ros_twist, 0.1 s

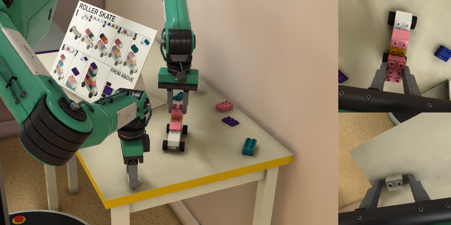R 402 -175 19, 1 2 -100, -26 97 1, 54. L 496 83 87, 1 1 -100, -100 2 -1, 30. Base. Camera 585 -1294 799, -7 88 -47, 100 10 3

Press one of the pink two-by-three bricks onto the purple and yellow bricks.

right_twist: {linear: {x: 0.000, y: 0.000, z: 0.000}, angular: {x: 0.00, y: 0.00, z: 0.00}}
right_gripper: {position: 0.054}
left_twist: {linear: {x: 0.003, y: 0.002, z: 0.038}, angular: {x: 0.00, y: 0.00, z: 0.00}}
left_gripper: {position: 0.000}
cmd_vel: {linear: {x: 0.000, y: 0.000}, angular: {z: 0.00}}
